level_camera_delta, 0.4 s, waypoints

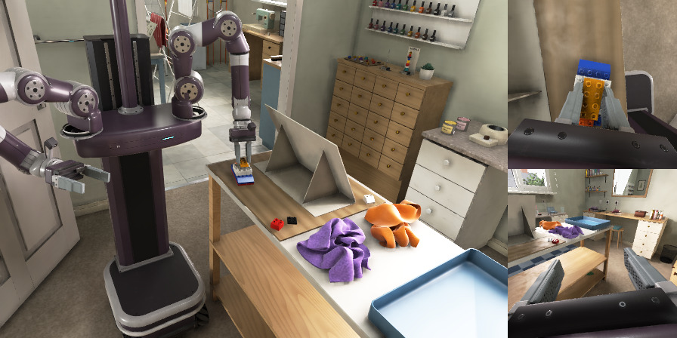R -425 558 879, 94 7 -32, -30 -21 -93, 94. L -6 661 1250, 8 94 -33, -97 -1 -26, 31. Base. Camera 1549, 3 49 87, 100 -5 0

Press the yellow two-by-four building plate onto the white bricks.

R500500500 L499506498501500499469 B500500500
